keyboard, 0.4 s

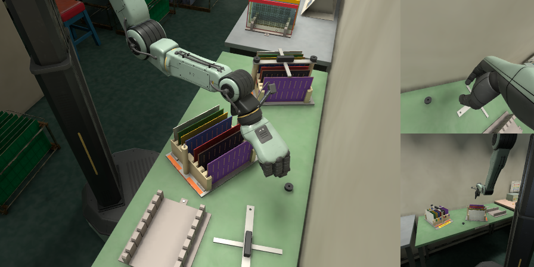R 207 690 511, 21 98 3, 42 -7 -90, 19, tips 19 29 148, 20 82 150, 8 52 90, -13 48 80. Base. Camera 901, 0 73 68, 100 1 0

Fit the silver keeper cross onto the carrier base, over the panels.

> f12
